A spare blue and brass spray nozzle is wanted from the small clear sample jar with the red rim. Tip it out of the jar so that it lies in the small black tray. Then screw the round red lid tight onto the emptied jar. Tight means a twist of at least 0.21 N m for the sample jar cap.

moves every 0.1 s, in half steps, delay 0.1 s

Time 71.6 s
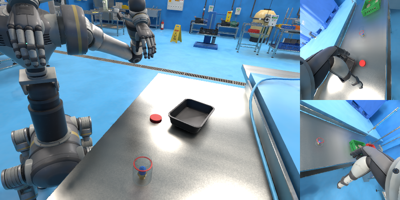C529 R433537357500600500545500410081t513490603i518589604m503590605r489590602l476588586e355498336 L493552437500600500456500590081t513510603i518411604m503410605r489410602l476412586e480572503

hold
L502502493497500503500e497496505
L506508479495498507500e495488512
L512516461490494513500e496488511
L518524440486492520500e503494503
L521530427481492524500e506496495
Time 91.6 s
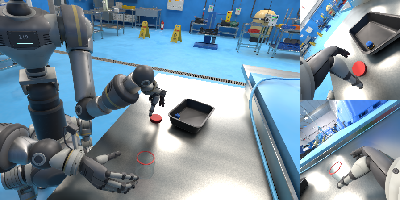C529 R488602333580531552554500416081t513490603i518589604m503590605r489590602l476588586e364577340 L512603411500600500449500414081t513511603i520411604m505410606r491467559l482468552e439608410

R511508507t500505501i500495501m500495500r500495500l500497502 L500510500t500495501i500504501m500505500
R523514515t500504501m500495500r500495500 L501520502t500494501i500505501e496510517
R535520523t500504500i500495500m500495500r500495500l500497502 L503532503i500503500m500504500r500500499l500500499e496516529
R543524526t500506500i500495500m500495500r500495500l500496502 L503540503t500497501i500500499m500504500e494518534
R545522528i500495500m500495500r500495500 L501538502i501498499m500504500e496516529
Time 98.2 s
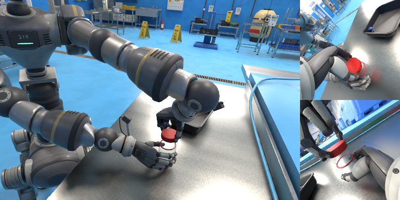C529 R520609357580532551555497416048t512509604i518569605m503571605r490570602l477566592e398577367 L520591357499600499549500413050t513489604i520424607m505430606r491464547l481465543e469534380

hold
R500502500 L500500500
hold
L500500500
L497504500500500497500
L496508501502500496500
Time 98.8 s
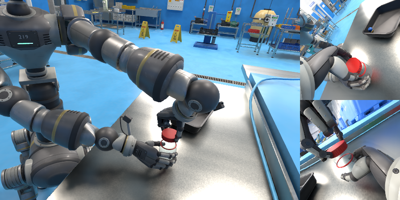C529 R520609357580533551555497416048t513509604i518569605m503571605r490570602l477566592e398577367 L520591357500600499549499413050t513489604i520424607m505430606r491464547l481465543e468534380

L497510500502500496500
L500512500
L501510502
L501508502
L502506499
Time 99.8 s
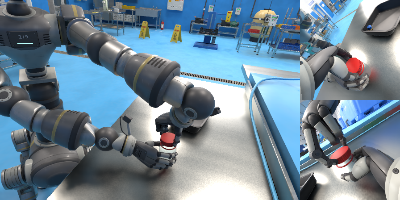C529 R520609357580533551555497416048t513509604i518569605m503570605r490570602l477566592e398577367 L519596357502600500549499413050t513489604i520424607m505430606r491464547l481465543e467537379

L502506499
L500506500
L500504500
hold
hold
R503502500t501531492i499483497 L503502500500526500500t501483498i499503501m500515497e480486488
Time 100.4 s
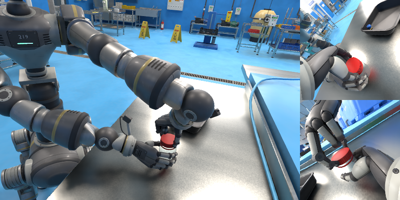C529 R520609357580533551555497416048t513509604i518569605m503571605r490570602l477566592e398577367 L520597357502600500549499413050t513489604i520424607m505430605r491464547l481465543e468538380

L503502500500556500500t502473494i499508500m500520494e456466477
R503500500t500532492m501490499 L503502500500578497500t501472493i499509500e437444472
R506500500 L507502502500594497500t500472493i500507500m500522494e431424477
R506502500 L504502502500602497500t500471493i500506500e423428481
L503502500500602497500
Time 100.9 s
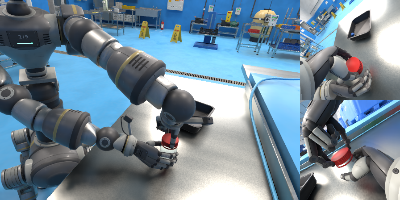C529 R521609358580533551555497416048t514510604i518569605m504570605r490570602l477566592e400575369 L520597357502600499486499401046t514488605i519429608m505431605r491464547l481465543e451522374

R503500500 L503502500502598499500
L503502500502592499500
L503502500500580497500
R500500500 L502502499499568498500
L502502499499564498500
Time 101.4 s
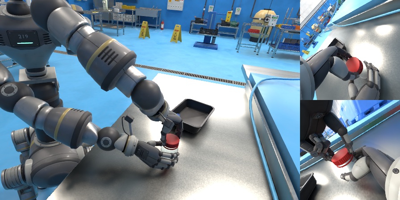C529 R521609358580533551555497416047t513510604i518569605m504570605r490570602l477566592e400575369 L520597358502600498416501446046t514488605i519429607m505431605r491464547l481465543e437512373

L503502500499560498500
L502502499500550500500
L502502499500538500500t499471492m500522494
L502502499500532500500
L502502499500530500500e518482511
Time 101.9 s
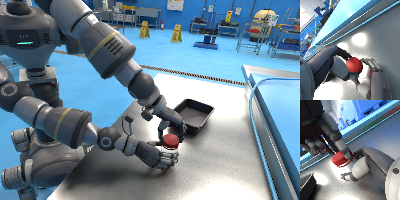C529 R521609358580533551555497416047t514510604i518569605m504570605r490570602l477566592e400575369 L521597358501600497400501491046t514488605i519429607m505431605r491464547l481465543e441502377

L502502499498524501500e510492505
L500502497500518500500
L502502499500514500500e505496503
L500500500500514500500e504498502
L500502500500516500500e506498500
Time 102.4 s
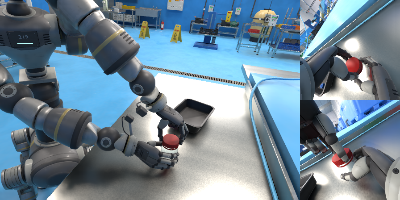C529 R521609358580533551555497416047t513510604i517569605m504570605r490570602l477566592e400575369 L521597358501600497400501509046t513488604i519429607m505431605r491464547l481465543e442501378

L502502499500514500500e508496501
L502502499500514500500e503502500
L500502500501514502500
L500502500500518500500
L500502497500536500500e471542475
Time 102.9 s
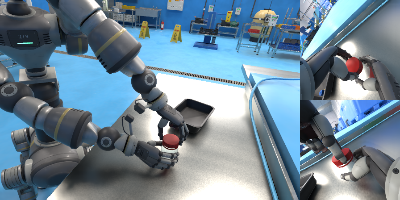C529 R521609358580533551555497416048t513510604i517569605m504570605r490570602l477566592e400575369 L521597358500600497403501523046t513488604i519429607m505431605r491464547l481465543e440503376

L499502496500554500500e501524489
L502502499500562500500e532498507
Rt499532491m500490498 L503502500500564500500e556478523
L503502500500564500500e572468536
L500502500500564500500e584462549
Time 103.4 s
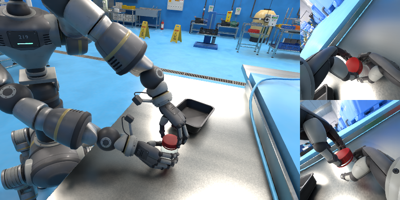C529 R521609358580533551554497416047t513510604i517569605m503571605r490570602l477566592e400575369 L521598358500600497427502568046t513488604i519429607m505431605r491464547l481465543e450502379

L500502500502574499500e584474549
L502502499502586499500
R500502500 L500502497500594500500e563520525
L500502497500598500500
L502502499502600499500
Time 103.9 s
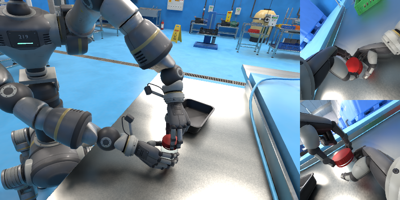C529 R521609358580533551554497416047t513510604i517569605m503571605r490570602l477566592e400575369 L521598357499600498497502600046t513488604i519429607m505431605r491464547l481465543e469503389

L502502499502598499500e546548511
Rt498531492i500482497 L500502500502590499500
L500502500500578500500e522558495
L499502498501566502500
L499502498503554500500
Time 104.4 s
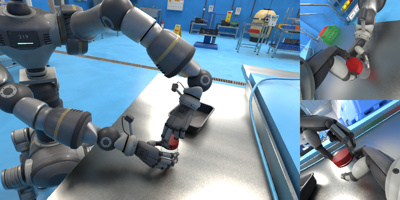C529 R521609358580533551554497416047t513510604i518569605m503571605r490570602l477566592e400575369 L521598357499600499573501568045t514488604i519429607m504431605r491464547l481465543e477517389

L500502500502544499500
L500502500500538500500t496471493i499506500
L498504501500534500500t494471492
L500502500500528500500
L499502498500516500500
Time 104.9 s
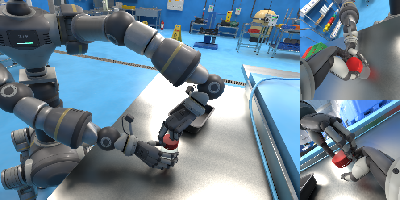C529 R522609358580533550554497416046t513510604i518568605m503570605r490570602l477566592e400575370 L521598357499600500594501534045t517488604i518429607m503431605r491464547l481465543e479524389

Rt498532492i499485498l500498500 Lt492471492m502522493
hold
hold
L500502500502512499500t491471492
L500502500502522499500
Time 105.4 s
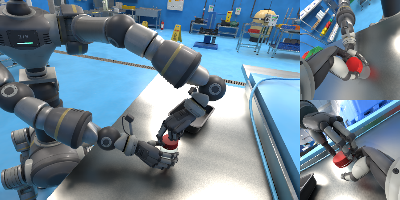C529 R522609358580533550554497416046t513510604i517568605m504569605r490570602l477566591e400575370 L521598357499600500595501532045t516488604i518429607m504431605r491464547l481465543e479525389

L500502500502522499500
L501502502500520500500t490471492i501506500
L501502502500514500500
hold
hold
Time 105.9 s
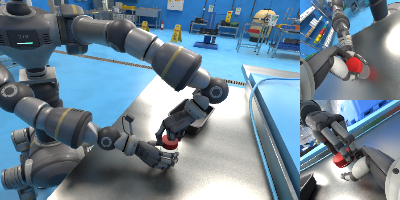C529 R522609358580533550554497416046t513510604i517567605m504569605r490570602l477565591e401575370 L521598357500600500598500517045t515488604i519429607m504431605r491464547l481465543e480528389

Rt497525495i500489499m500494500r500496500l501500500 Lt496479496i500504500m501518496
Rt499509499i500496500m500498500r500499500 Lt497492499i500501500m501506499
Rt500499500i500501500m500501500r500501500l500501500 Lt499500500i500499500m500499500
Lt499500500
Rt499500500i500501500m500501500r500501500l500501500 Lt499500500i500499500
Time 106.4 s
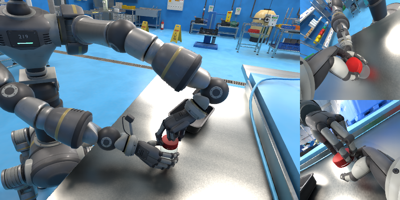C529 R522609358580533550554497416050t514508605i517569605m504571605r490571602l477566591e400575370 L521598357500600501599500517049t515490605i519428607m503429605r491464547l481465543e480528389

Rt499500500m500501500r500501500l500501500 Lt499500500m501500500
Rt499498500i500503500m500503500r500503500l500503500 Lt499503500i500497501m500498500
Rt499493499i500507500m500506500r500507500l500508500 Lt499508500i500492500m501492500r500501502l500501502
Rt499491499i500509500m500509500r500509500l500511499 Lt498511499i500489498m501491500r500501503
Rt499491500i500510500m500511500r500509500l500511498 Lt498508500i500490498m501495500r500502506l501502504
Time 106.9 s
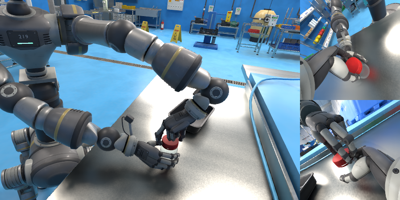C529 R521609358580533551555497416062t513502604i517576605m503577605r490578602l476575591e400575369 L521598357500600501599500516063t514497605i519420607m504422605r491465549l481465544e480528389

Rt500495500i500505500m500507500r500506500 Lt499503500i501492498m501499500
Rt500499500m500502500r500502500 Lr500500503l500500501
Rm500499500l500502499 Lr500500502l500500501
Rm500498500r500499500 Li500501500l500500501
Lr500500502
Li500502500l500500501
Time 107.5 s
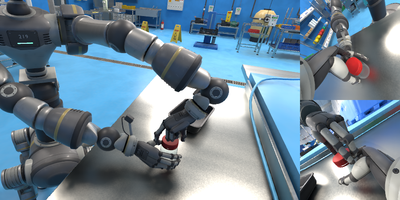C529 R521609358580533551555497416071t513498604i517581605m503582605r490582602l477580590e400575369 L521598357500600501599500516070t513500605i520414605m505421605r491466554l482467548e480528389

Li500502500l500500501
Li500502500
R499500498 Li500502500l501500501
R490500495 L500492500i500502500
R478498487 L500480500i500503500
R458494475 L499460498i500503500
R443488464e430542452 L499442498i500503500e494460502
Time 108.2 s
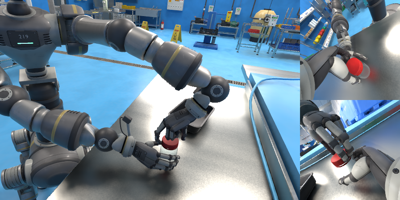C529 R518609356580533551555497416071t513498604i517581605m503582605r490582602l477581590e393579363 L521595357500600501599500516068t513500605i520419605m505421605r491466555l482467549e479525389

R439474463e427532452 L500432500e494454505
R446456467e434514451 L500430500e494458505
R458438475e449494452 L500444500
R469430482 L500464500
R480442486 L501484502
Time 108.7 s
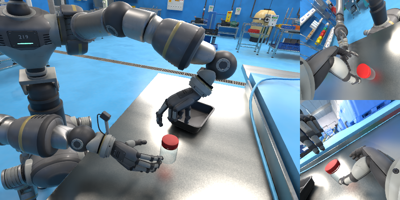C529 R504597347580533551554497416071t513498604i517581605m503582605r490582602l477581590e377582351 L521578357500600500599500516066t513500605i520421605m505421605r491466555l482467549e478516390

R488462492
R495480497
hold
hold
hold
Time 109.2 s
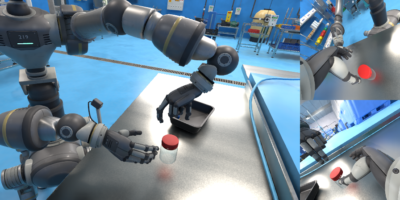C529 R501590345580533551555497416071t513498604i517581605m503582605r490582602l477581589e375581348 L521577357500600501599500516066t513500605i520421605m505421605r491466555l482467549e478515390

hold
hold
L500500500
hold
hold
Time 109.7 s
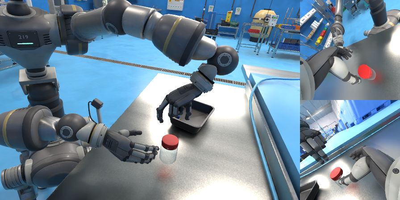C529 R501590345580533551555497416071t513498604i517581605m503582605r490582602l477581589e375581348 L521577357500600501599500516066t513500605i520421605m505421605r491466555l482467549e478515390

hold
hold
hold
hold
hold
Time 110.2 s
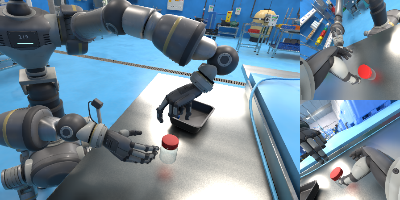C529 R501590345580533551555497416071t513498604i517581605m503582605r490582602l477581589e375581348 L521577357500600501599500516066t513500605i520421605m505421605r491466555l482467549e478515390

done
